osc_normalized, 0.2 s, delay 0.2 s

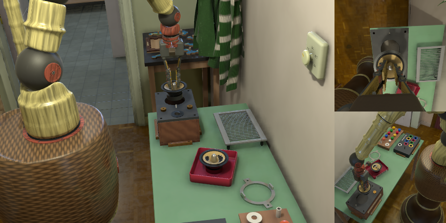R 488 368 228, -1 -1 -100, 99 -15 -1, 17. Base. Camera 187 -1089 956, 15 85 -50, 97 -22 -7

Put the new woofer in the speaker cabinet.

[0.002, 0.035, -0.139, 0.000, 0.000, 0.000, 0.99, 0.000, 0.000, 0.000]
